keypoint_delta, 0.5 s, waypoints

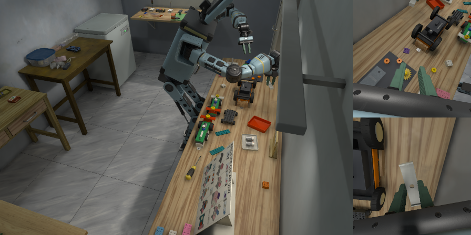R 622 974 1503, 0 100 1, 100 0 1, 25. L 531 909 1873, 10 72 -69, -99 1 -13, 27. Base. Camera 1127, -3 64 77, 100 4 0

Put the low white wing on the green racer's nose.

R415501386518499518485499482 L500500500 B500500500
